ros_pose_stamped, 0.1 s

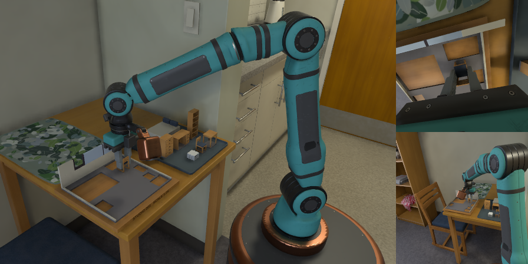R 455 524 797, 0 0 -100, 20 -98 0, 25. Camera -316 978 1395, 61 -63 -48, -70 -72 5
pose: {position: {x: 0.4547, y: 0.5236, z: 0.7975}, orientation: {x: 0.995, y: 0.099, z: 0.001, w: 0.001}}
gripper: {position: 0.0254}

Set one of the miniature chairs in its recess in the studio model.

pose: {position: {x: 0.4547, y: 0.5235, z: 0.7971}, orientation: {x: 0.995, y: 0.099, z: 0.000, w: 0.002}}
gripper: {position: 0.0354}
